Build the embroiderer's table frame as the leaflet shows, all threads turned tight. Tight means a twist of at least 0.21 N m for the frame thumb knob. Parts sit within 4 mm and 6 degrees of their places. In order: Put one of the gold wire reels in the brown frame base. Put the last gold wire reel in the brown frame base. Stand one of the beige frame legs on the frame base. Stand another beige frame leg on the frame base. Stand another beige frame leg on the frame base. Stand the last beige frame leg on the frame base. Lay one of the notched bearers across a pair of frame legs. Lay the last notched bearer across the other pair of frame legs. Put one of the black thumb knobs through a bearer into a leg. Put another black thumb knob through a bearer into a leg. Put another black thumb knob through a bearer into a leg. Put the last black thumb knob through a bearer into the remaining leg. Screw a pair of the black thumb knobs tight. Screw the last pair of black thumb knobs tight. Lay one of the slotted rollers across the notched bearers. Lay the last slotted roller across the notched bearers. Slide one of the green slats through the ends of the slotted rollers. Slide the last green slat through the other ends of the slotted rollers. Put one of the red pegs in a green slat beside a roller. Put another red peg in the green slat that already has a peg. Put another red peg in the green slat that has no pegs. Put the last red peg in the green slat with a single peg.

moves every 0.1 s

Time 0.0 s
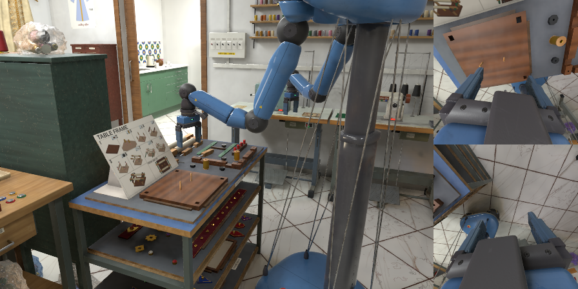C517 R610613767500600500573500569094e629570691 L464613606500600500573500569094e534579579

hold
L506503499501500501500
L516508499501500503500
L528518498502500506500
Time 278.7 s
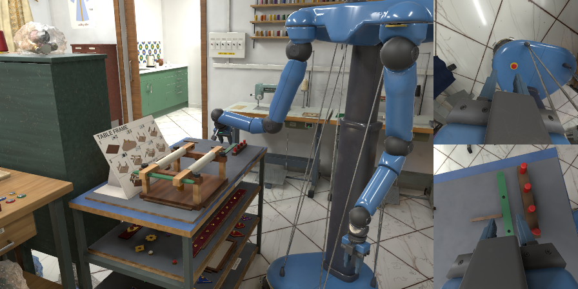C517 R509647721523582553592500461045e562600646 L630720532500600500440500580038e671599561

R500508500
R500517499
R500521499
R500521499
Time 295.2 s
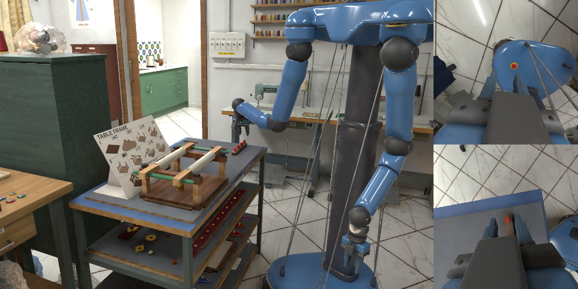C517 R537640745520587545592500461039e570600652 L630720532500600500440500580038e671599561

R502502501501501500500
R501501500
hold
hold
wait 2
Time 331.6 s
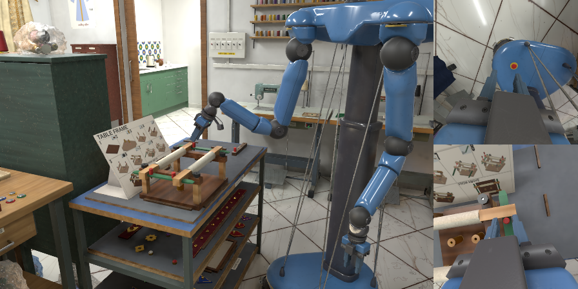C517 R467615639453586520540500592030e566602631 L630720532500600500440500580038e671599561

R515485509499504499500
R518498516499506498500
R522512525498508497500
R526523531498510496500
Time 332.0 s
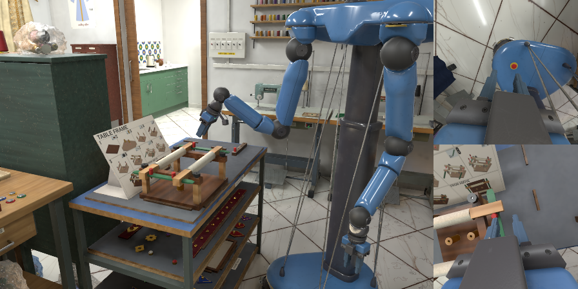C517 R475614646457588522548501588030e570602632 L630720532500600500440500580038e671599561

R527530535498511496500
R527534536498511496500
R528536537498511496500
R527536536499511497500
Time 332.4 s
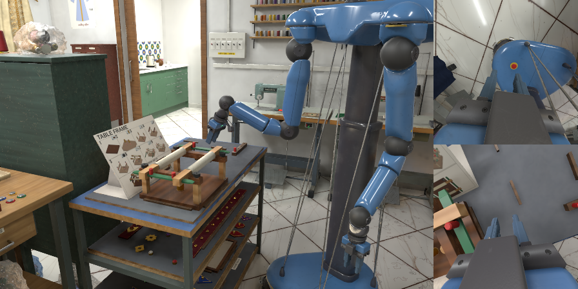C517 R488629662467591525562501578030e580603632 L630720532500600500440500580038e671599561

R524533532500509498500
R520528527500507498500
R514520519500504498500
R509512512500502499500
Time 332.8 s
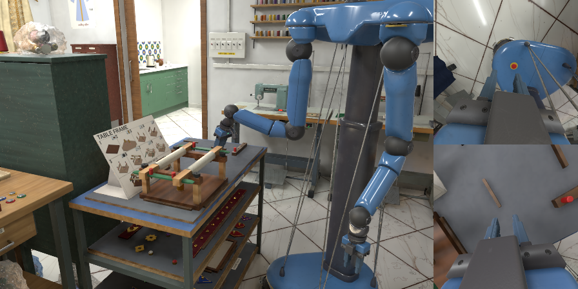C517 R496641674472592528570499571030e586603631 L630720532500600500440500580038e671599561

R505505506
hold
hold
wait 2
R500498500 L500498500
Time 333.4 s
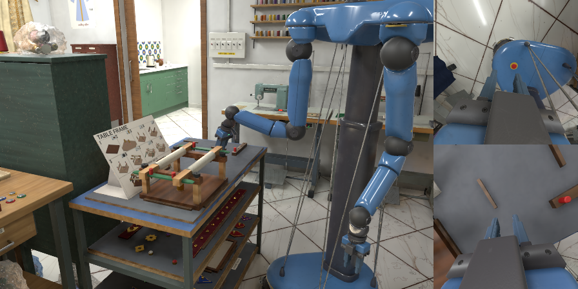C517 R498643676473592528571499571030e587603631 L630720532500600500440500580038e671599561

R500493500e500492500 L500493500e500493500
R500485500e500484500 L500485500e499484499
R500479500e500479500 L500479500e500479500
R500475500e499479500 L500475500e503478502
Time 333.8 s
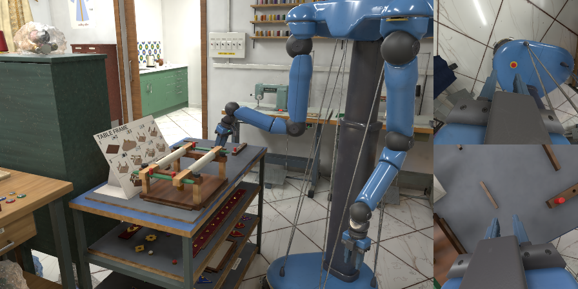C517 R498637676473592528571499571030e587598631 L630714532500600500440500580038e671594561

R500475500e499480500 L501475500e503478502
R500478500e500480500 L500478500e501479501
R500480500e500480500 L500480500e499480500
R500480500e500480500 L500480500e499480500
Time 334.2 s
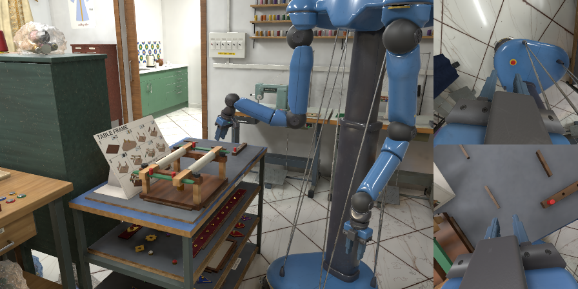C517 R498627676473592528571499571030e586588631 L630704532500600500440500580038e672584562

R500480500e501480500 L500481500e499480499
R500480500e500480500 L500480500e500480499
R500481500e501480500 L499480500e499480499
R500485500e501480499 L500485500e496481497
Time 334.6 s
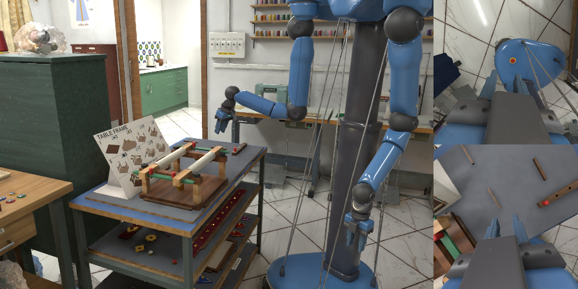C517 R497617676473592528571499571030e586579631 L630694532500600500440500580038e672575562

R500492500e502486499 L500492500e495488497
hold
hold
hold
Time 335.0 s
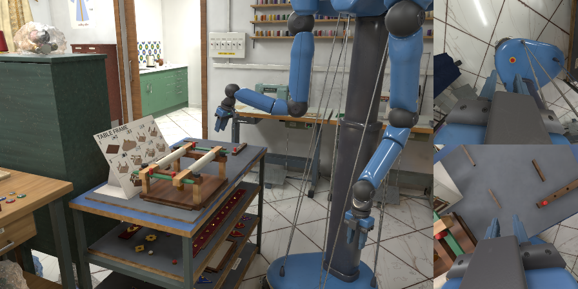C517 R497615676473592528571499571030e587576631 L630693532500600500440500580038e671572561

hold
R507503510500502500500
R515509522499504500503
R522517533497508499500
